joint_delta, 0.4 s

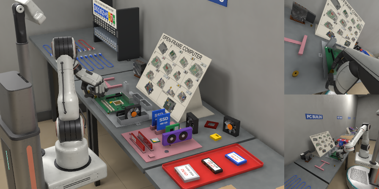R joints -67 14 107 -68 90 95, 390 381 820, 6 -4 -100, 78 -62 7, 8, tips 25 46 154, 25 88 156, 9 62 104, -14 57 92, -31 56 81. Torso joints 326. Base. Camera -632 -1629 1888, 50 76 -42, 83 -55 0

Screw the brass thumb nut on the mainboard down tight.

R519526452538561523500t500500500i500499500m500501501r500500501l501500503
